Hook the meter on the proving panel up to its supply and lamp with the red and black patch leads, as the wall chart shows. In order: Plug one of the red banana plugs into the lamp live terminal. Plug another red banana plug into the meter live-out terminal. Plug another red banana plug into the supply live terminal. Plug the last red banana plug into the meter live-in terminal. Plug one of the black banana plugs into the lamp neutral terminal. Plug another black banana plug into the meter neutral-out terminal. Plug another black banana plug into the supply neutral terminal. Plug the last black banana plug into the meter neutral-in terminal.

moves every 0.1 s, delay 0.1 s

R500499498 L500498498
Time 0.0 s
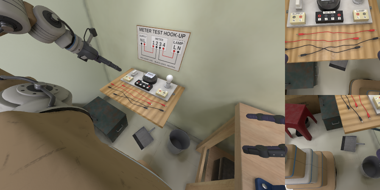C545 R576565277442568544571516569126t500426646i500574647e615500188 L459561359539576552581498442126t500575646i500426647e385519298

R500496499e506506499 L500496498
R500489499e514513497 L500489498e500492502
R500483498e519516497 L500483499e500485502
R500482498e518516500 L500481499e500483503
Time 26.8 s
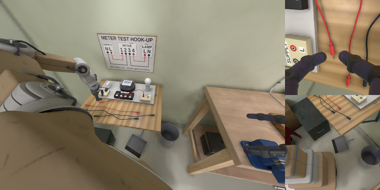C545 R576565277442568544571516569126t500426646i500574647e624517188 L422638376494596528497528404017t500517646i500484646e397536325

L496510500503486501500
L497514503501493501500
L498511502
L499503500
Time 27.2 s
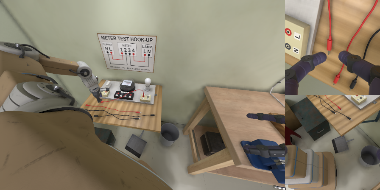C545 R576565277442568544571516569126t500426646i500574647e624517188 L420642377486594531519533407017t500517646i500484646e398541327

hold
hold
hold
hold
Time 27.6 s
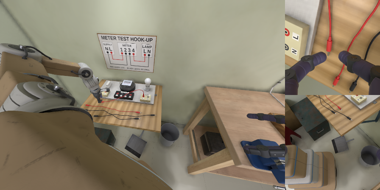C545 R576565277442568544571516569126t500426646i500574647e624517188 L420643377486594531519533407017t500517646i500484646e398541327

L501499499
hold
L501498498
hold
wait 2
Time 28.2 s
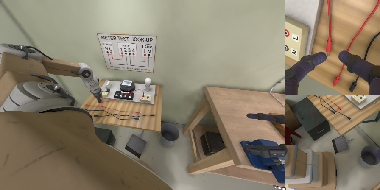C545 R576565277442568544571516569126t500426646i500574647e624517188 L420643377486594531519533407017t500517646i500484646e398541327

L494506506493504498500
L488514513486507496500
L486519516484508496500
L487519514485508496500
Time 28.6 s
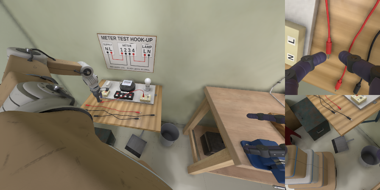C545 R576565277442568544571516569126t500426646i500574647e624517188 L416648381492598517512518402017t500517646i500484646e402547330

L489519511487507497500
L491519508489505498500
L495517504493503499500
L497515501497502500500
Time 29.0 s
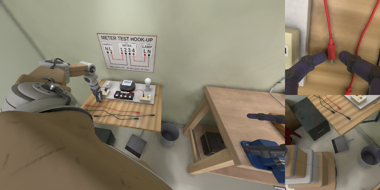C545 R576565277442568544571516569126t500426646i500574647e624517187 L413657385497600501505501400017t500517646i500484646e414560337

L498512500499501501500
L499509499
L499504499
hold
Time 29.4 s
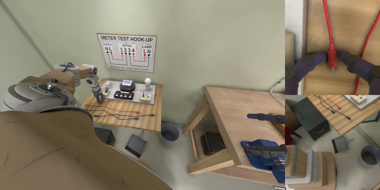C545 R576565277442568544571516569126t500426646i500574647e624517187 L413661385497600500504500400017t500517646i500484646e419564339

hold
Lt500495500i500504500
hold
Lt500495500i500505500
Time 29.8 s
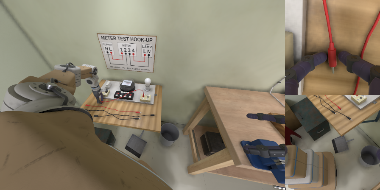C545 R576565277442568544571516569126t500426646i500574647e624517188 L412661385497600500504500400014t500515646i500485646e419564339

Lt500495500i500505500
L500500499t500495500i500500501
Lt500497498i500504498
Lt500494497i500509496
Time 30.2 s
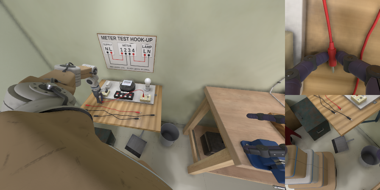C545 R576565277442568544571516569126t500426646i500574647e624517188 L412661385497600500504500400008t500512647i500487647e419564339

Lt500493496i500512494
Li500511495
Li500511496
Li500510496
hold
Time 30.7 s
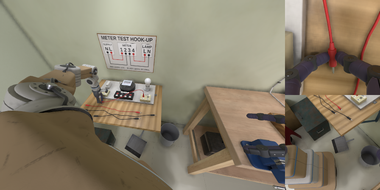C545 R576565277442568544571516569126t500426646i500574647e624517188 L412661385497600500504500400007t500512645i500489646e419564339

hold
L505490498501501500500
L511480497502501500500
L522474495503502500500
L532474492504503500500
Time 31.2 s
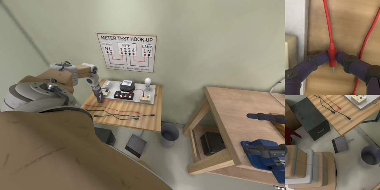C545 R576565277442568544571516569126t500426646i500574647e624517187 L415658385497600501503501400007t500512645i500488646e415561337

L544475491505504500500
L551478492506504499500
L555482493506505499500
L555485494506505499500
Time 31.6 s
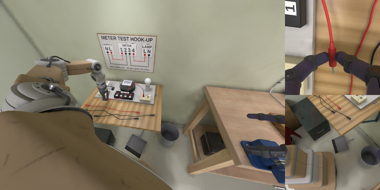C545 R576565277442568544571516569126t500426646i500574647e624517188 L434648383497600509497509400007t500512645i500488646e410555336

L556488495506505499500
L556490496507505499500e522509511
L552494499507505499500
L549496502507505498500
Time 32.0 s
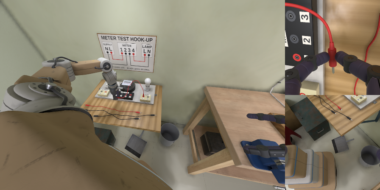C545 R576565277442568544571516569126t500426646i500574647e624517187 L457644382499598519490519402007t500512645i500488646e418559340

L540500505505505498500
L533503508505504499500
L522508510504503499500
L513511510
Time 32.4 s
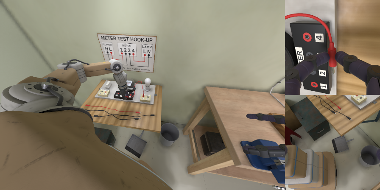C545 R576565277442568544571516569126t500426646i500574647e624517187 L471644384502597525485525404007t500512645i500488646e425563342

L505507506501501500500
hold
hold
L499498498501500500500
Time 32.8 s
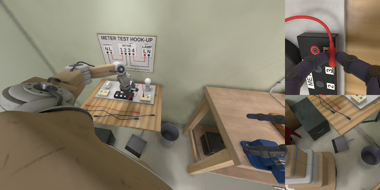C545 R576565277442568544571516569126t500426646i500574647e624517187 L474648388502596527484527405007t500512645i500488646e429565342

hold
hold
hold
L500503499500500499500
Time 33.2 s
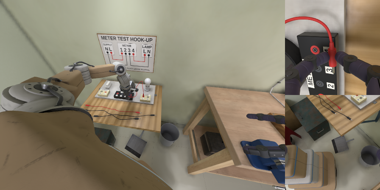C545 R576565277442568544571516569126t500426646i500574647e624517187 L474648387502596528484528405007t500512645i500488646e428565342

L500508499500500498500
L499510499
L499510499
L499508498
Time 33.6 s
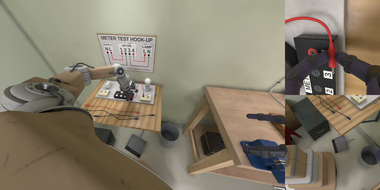C545 R576565277442568544571516569126t500426646i500574647e624517188 L474651388504596528484528405007t500511645i500488646e428566342

hold
hold
L499493499t500492497i500516494
L499481499499500499500t500484493i500527488
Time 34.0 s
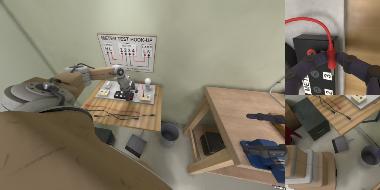C545 R576566277442568544571516569126t500426646i500574647e624517188 L474651388504596528484528405007t500511645i500487646e428566342

L499474503498500491500t500476487i500536478
L497475504496501483500
L497483507496502476500
L497489509496502471500
